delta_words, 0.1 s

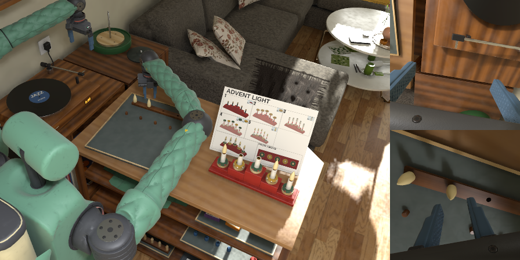R -146 1266 1576, 0 100 -1, 99 0 15, 36. L -483 1072 1709, 0 100 0, -87 0 49, 110. Camera 1361, 4 69 73, 100 -6 0

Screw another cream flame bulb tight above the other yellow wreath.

R left 7 down 4 away 7 tipaway 1 ccw 2 L right 1 up 1 tipaway 0
